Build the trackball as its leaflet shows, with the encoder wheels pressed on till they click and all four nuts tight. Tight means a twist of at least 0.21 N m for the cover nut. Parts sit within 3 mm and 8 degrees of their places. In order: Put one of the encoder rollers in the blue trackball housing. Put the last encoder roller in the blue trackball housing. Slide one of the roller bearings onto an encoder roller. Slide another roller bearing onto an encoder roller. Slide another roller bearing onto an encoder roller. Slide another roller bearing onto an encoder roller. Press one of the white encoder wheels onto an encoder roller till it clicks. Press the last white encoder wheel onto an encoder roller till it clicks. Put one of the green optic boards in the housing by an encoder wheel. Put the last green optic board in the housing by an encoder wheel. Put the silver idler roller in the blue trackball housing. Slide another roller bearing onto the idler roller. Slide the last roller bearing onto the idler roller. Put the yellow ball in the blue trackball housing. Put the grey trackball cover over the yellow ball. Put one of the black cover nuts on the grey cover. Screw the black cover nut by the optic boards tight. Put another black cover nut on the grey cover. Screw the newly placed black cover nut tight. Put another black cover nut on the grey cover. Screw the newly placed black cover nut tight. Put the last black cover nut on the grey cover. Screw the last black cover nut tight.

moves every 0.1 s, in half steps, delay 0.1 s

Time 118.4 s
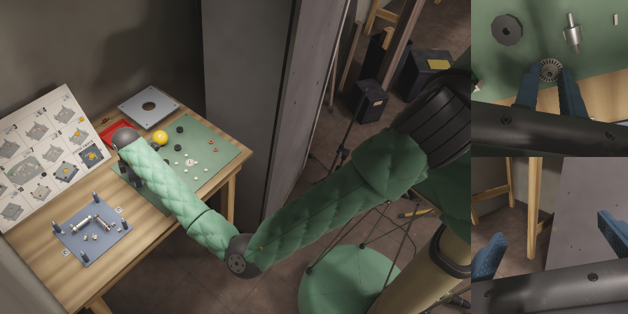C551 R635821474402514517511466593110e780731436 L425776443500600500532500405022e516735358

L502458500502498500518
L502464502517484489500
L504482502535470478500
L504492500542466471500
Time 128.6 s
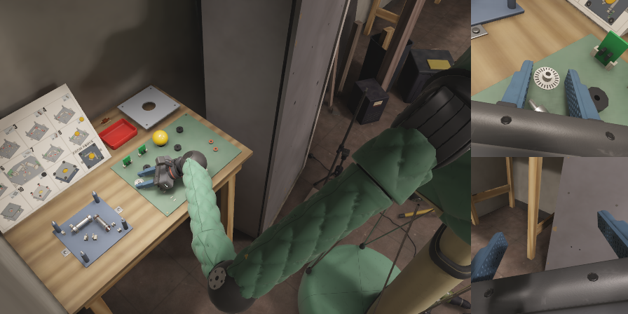C551 R635821474402514516511466593110e780731437 L424775444410542494493500600040e507716332

L502498500500500500500
hold
L502498500500502500460
hold
hold
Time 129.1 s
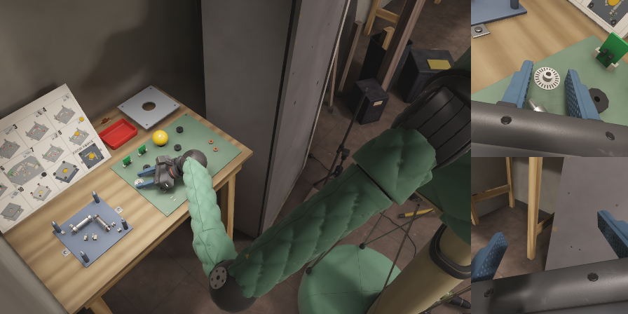C551 R635821474402514517511466593110e780731436 L424775444410542494493500600034e507716332

hold
hold
hold
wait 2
L502476498500508500540
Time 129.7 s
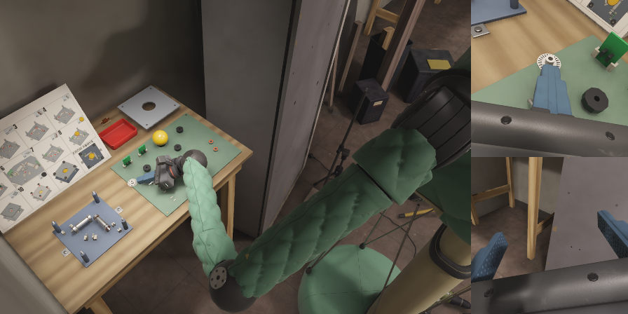C551 R635821474402514517511466593110e780731436 L424775444410542494493500600000e507716332

L502458498500518500500e498476464
L500462496500526500500e503474454
L498480496500534500500e505470450
L494488496500538500500e501464450
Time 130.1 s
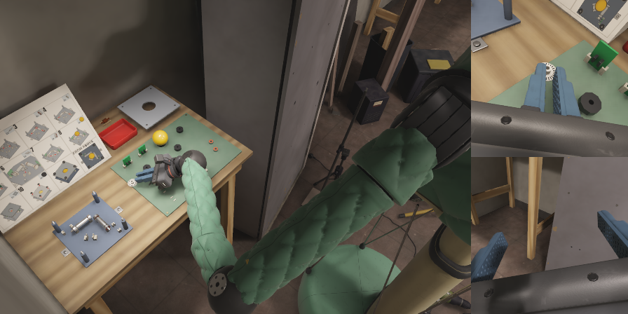C551 R635821474402514516511466593110e780731436 L424769443410543506507500600032e508710323

L492490496500538500500e497456452
L496492496500538500500
L496490498502538502500
L498494496502538500500
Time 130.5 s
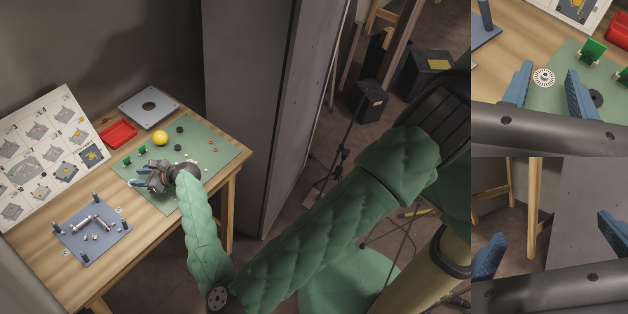C551 R635821474402514517511466593110e780731437 L422768443415543531535500594040e507700313

L496492496500538500500
L496492496500536500500
L500496498500536500500
L500496498500538500500e485456485
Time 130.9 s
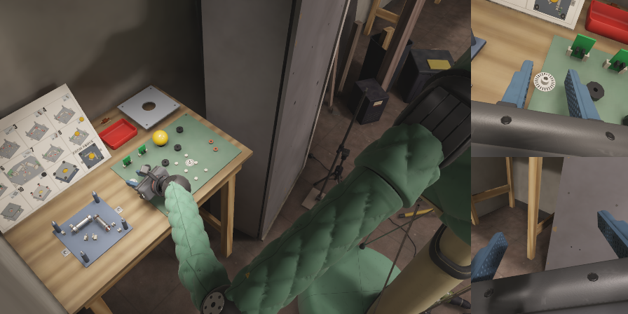C551 R635821474402514517511466593110e780731437 L421767442425542551556500583040e505693308

L498494496500538500500e483454487
L498494496500536500500e489466491
L502496500500538500500e498486494
L500494500500538500500
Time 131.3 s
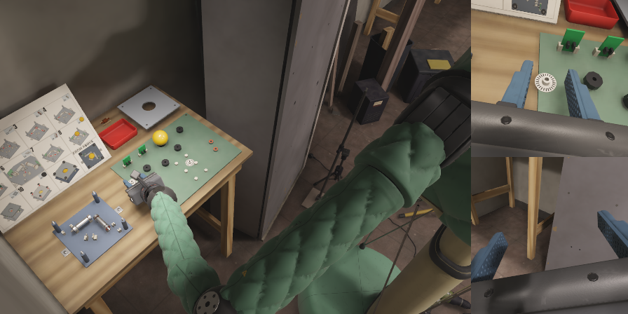C551 R635821474402514517511466593110e780731437 L420767442444542571578500562040e502684305

L500496500500538500500
L500496500500538500500e532558500
L500498500500538500500
L500498500500536500500
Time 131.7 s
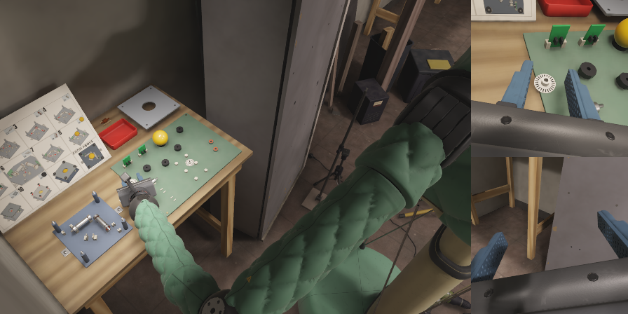C551 R635821474402514517511466593110e780731437 L419767442466543584593500537040e507693305

L500494504500536500500
L502496506500536500500
L500496504502538500500
L500498504502538500500
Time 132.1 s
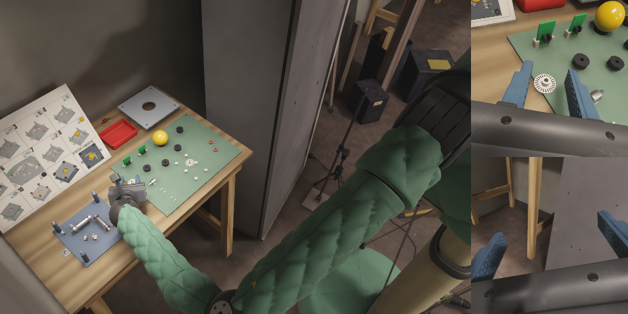C551 R635821474402514517511466593110e780731437 L419767442487543589599500515040e508698309

L500496504500536502500
L500502502500534500500
L502508502500528500500
L504506502500516500500
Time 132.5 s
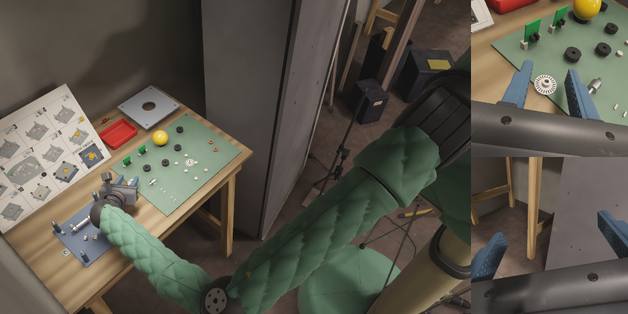C551 R635821474402514517511466593110e780731437 L418768443513542590599500486040e504704320

hold
hold
hold
L502506504
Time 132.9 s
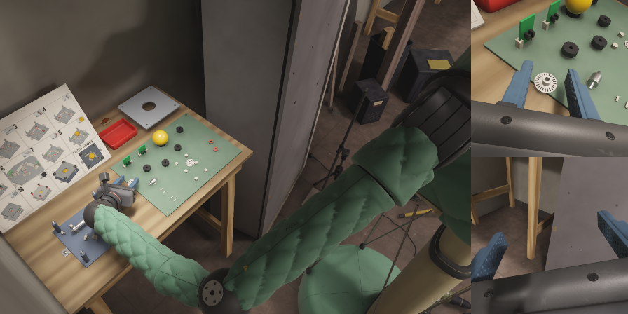C551 R635821474402514517511466593110e780731437 L418769443517542589598500481040e503704322

L502516508
L505518510
L505514510
L504510506
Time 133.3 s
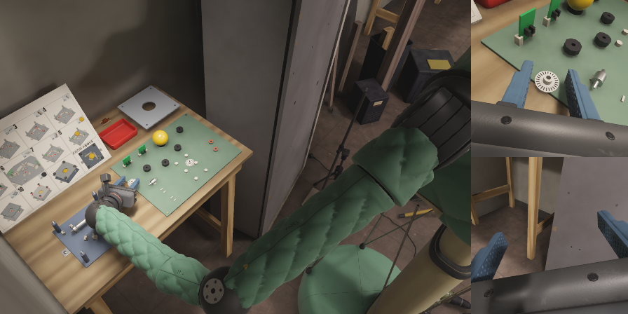C551 R635821474402514517511466593110e780731437 L419772444517542589598500481040e504706324

hold
L504500500
L504500502
hold
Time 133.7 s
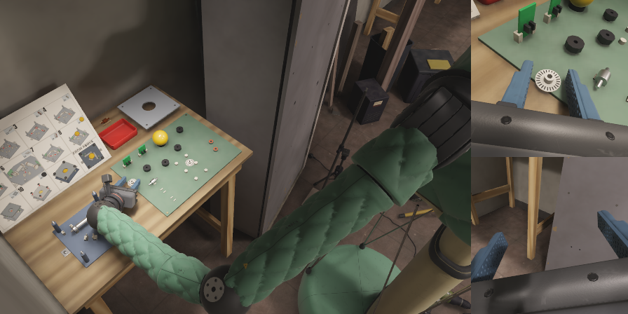C551 R635821474402514517511466593110e780731437 L419775445517542589598500481040e504708325

hold
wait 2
L504496500498500500488
hold
hold
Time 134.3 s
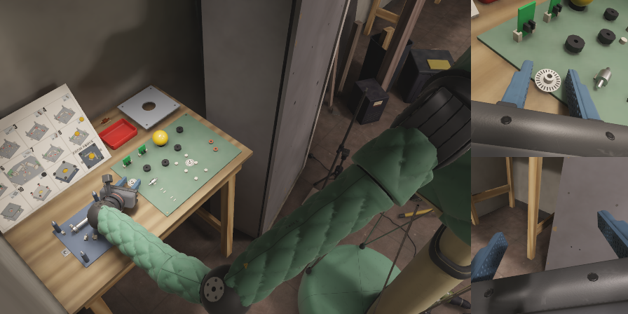C551 R635821474402514517511466593110e780731437 L419775445517543589598500481040e504707325

L502498500
hold
hold
L502476500500500500497
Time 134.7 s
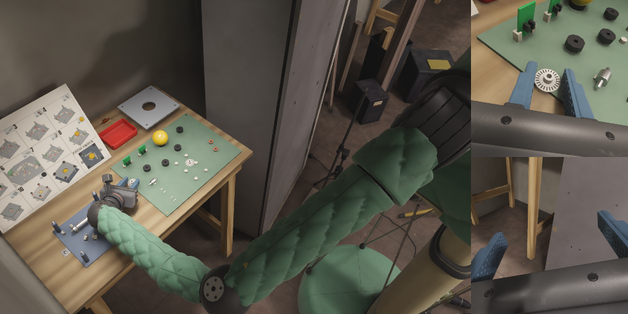C551 R635821474402514517511466593110e780731437 L419775445517543589598500481031e504707325

L502454494498500504497e491470479
L494436468487498517497e485432447
L488434439474496530497
L481440419462496538497
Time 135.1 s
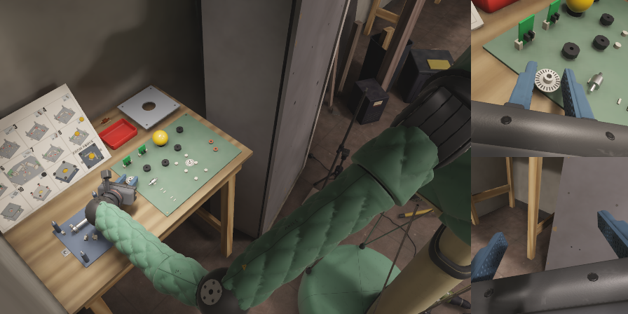C551 R635821474402514516511466593110e780731437 L418766441513550586598506482031e501693314

L479460415456496541497
L467474416454498543497
L461486418452500541497
L455496423450500539497
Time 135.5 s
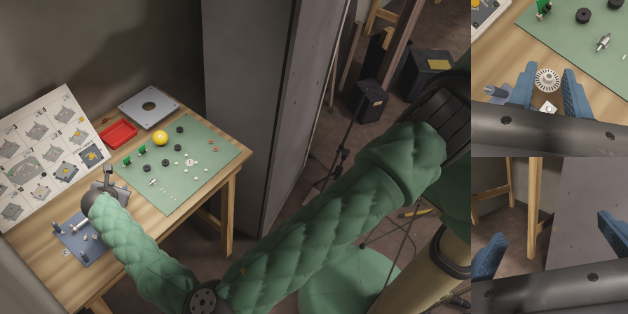C551 R635821474402514517511466593110e780731437 L412759423492575566593530478031e498669303

L454500429450502537497
L448502431448502533500
L442500435446502531500
L436504440444504529500
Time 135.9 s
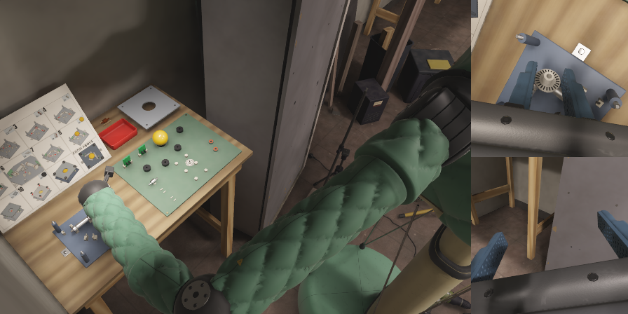C551 R635821474402514517511466593110e780731437 L400760407471589535583542463031e496664303

L437508448445504525500
L443510459453502521500
L456510471465502514500
L462508474469502512500
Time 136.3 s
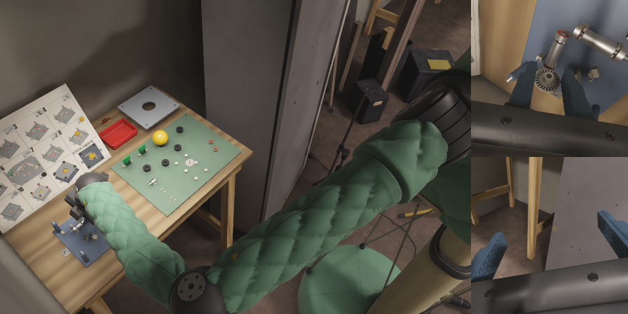C551 R635821474402514517511466593110e780731437 L387762397456590504575539447031e493670310

L469514478471502510500
L475530483476500507500
L483544489484500505500
L494530494
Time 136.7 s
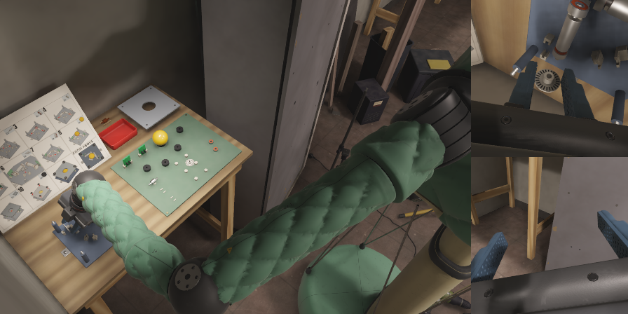C551 R635821474402514517511466593110e780731437 L380767393450586488572533439031e492677317

L500508498
L504496500
hold
hold
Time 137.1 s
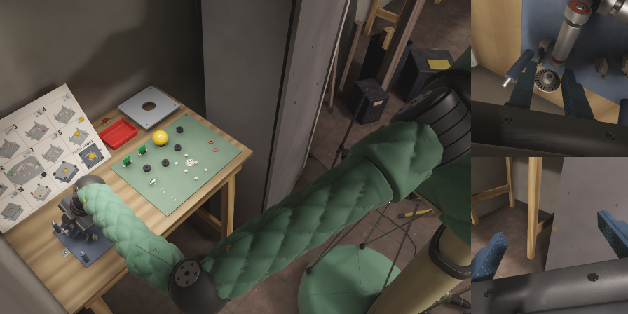C551 R635821474402514517511466593110e780731437 L379770393450585487572533438031e492678318

hold
L502504500
L502512500
L504512502
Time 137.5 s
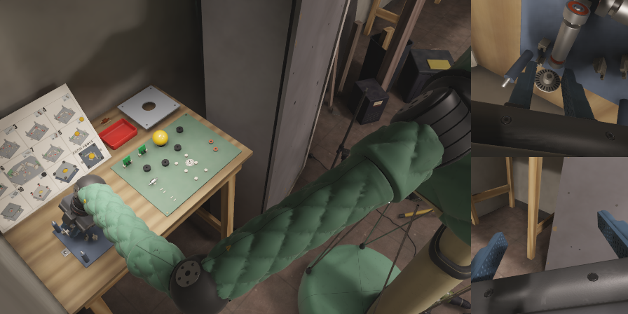C551 R635821474402514517511466593110e780731437 L379771392450585487572532438031e492679318

L504504502e494500508
Le494498506
L502494500
hold
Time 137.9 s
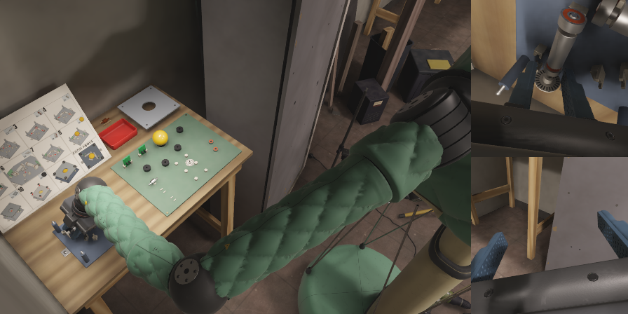C551 R635821474402514517511466593110e780731437 L379773393450585487572533438031e491679319

hold
hold
L506496502
L506496504
L506496506
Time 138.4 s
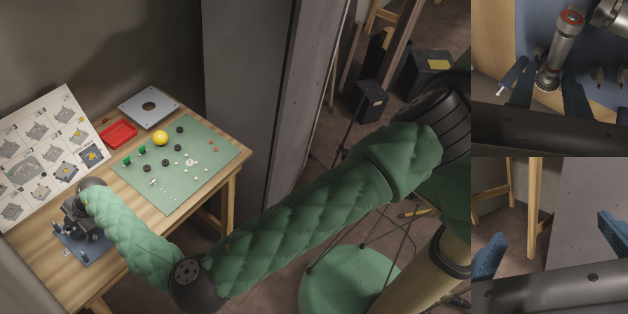C551 R635821474402514517511466593110e780731437 L380773393450585487572532438031e491679319

L508496506
L508496506
L506496504
L506496504
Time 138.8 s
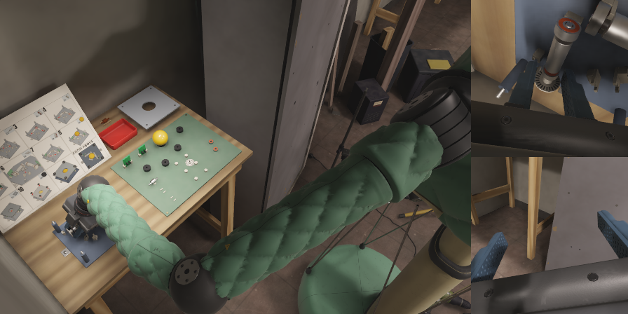C551 R635821474402514517511466593110e780731437 L381773394450585487572532438031e491679319

hold
hold
L504494500500500500510
L504494500500500500506
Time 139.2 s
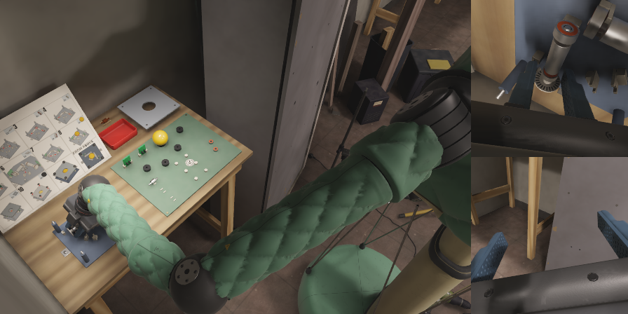C551 R635821474402514517511466593110e780731437 L381773394450585487572532438031e491679319

hold
L502496502
L502494500
L506486502
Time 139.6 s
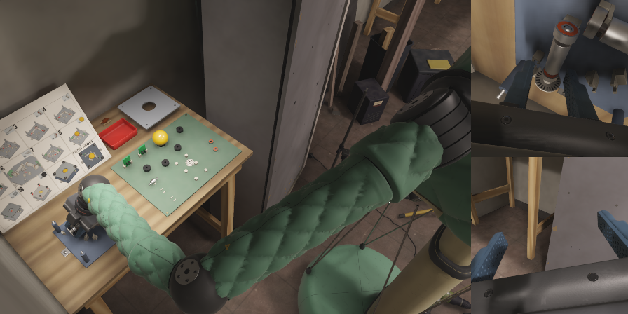C551 R635821474402514517511466593110e780731437 L381773395450586487572532438037e491679319

L508476502
L510472501
L510470501500504498540
L508458504491520490540
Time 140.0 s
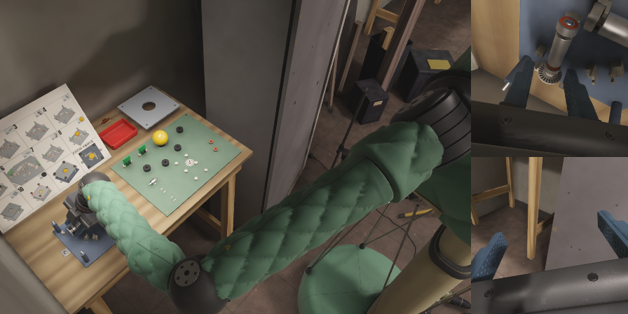C551 R635821474402514517511466593110e780731437 L383769395450586487572532438037e491677317

L504444506485540483540
L504444508483550477519
L506450506480550475500
L506462506483550477500
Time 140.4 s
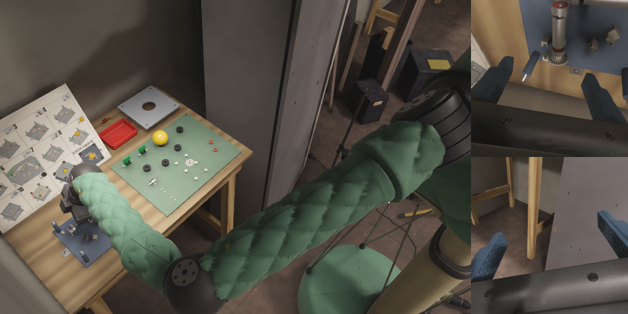C551 R635821474402514517511466593110e780731437 L383759396460591491551513415084e490671316

L506472506485552477500
L504484506487554479500
L504494506487552479500
L506496506489554479500
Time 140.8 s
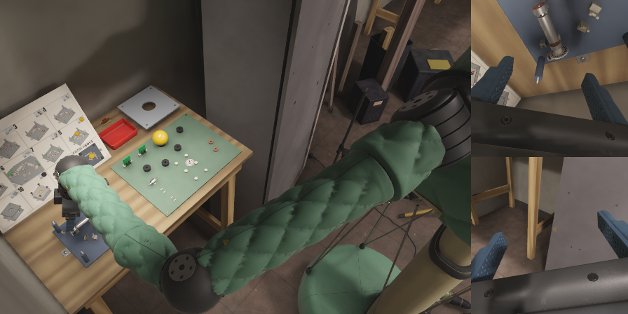C551 R635821474402514517511466593110e780731437 L384756397472596494515498401084e488669318

L506498506491554481500
L506500506493554480500e489506525
L506508508495556480500
L506518506497554480500
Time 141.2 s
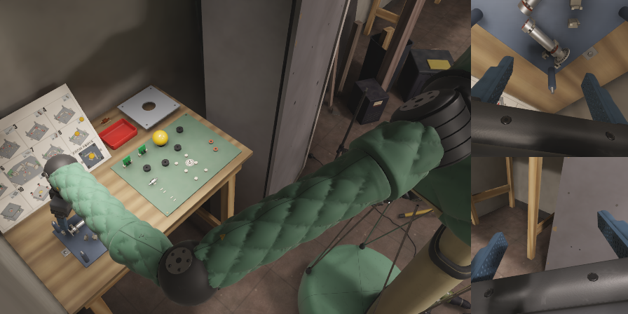C551 R635821474402514517511466593110e780731437 L385757399485599497474493404084e486670322

L506528506499554482500
L506538506501556482500
L506542504501552484500
L506526502499532490500
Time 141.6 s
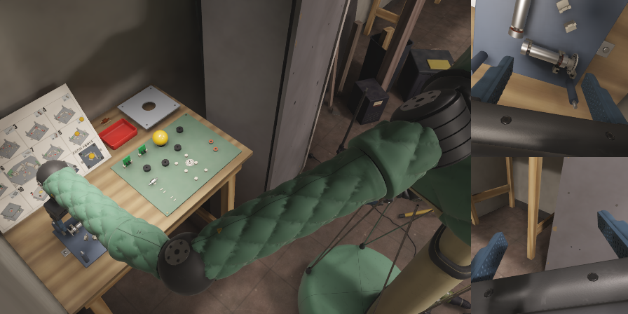C551 R635821474402514517511466593110e780731437 L385764400497600500442498419084e485674327

L504506502
hold
hold
hold
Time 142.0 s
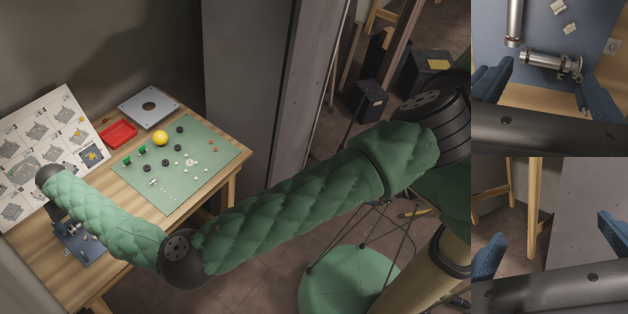C551 R635821474402514517511466593110e780731437 L386767400500600500434500425084e485676330

hold
L502520500
L502538500
L504534500
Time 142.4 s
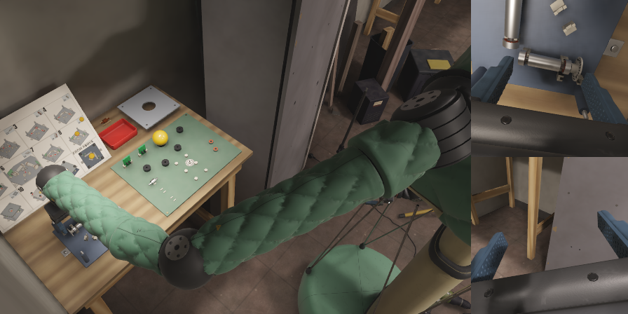C551 R635821474402514517511466593110e780731437 L386770400500600500434500425084e485677331

L502512498
L504500500
hold
hold
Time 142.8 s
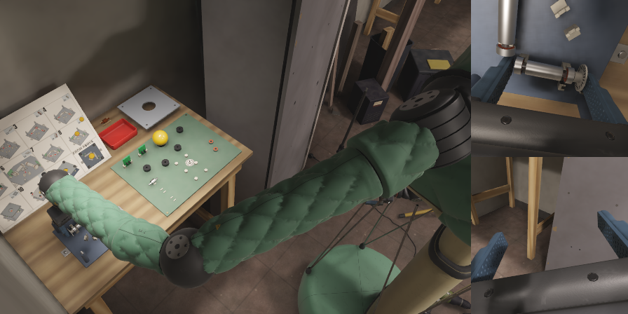C551 R635821474402514517511466593110e780731437 L386773400500600500434500425084e485680332

L502496500500500500460
L502496500500500500460
L502496500500500500460
L502494500500500500460
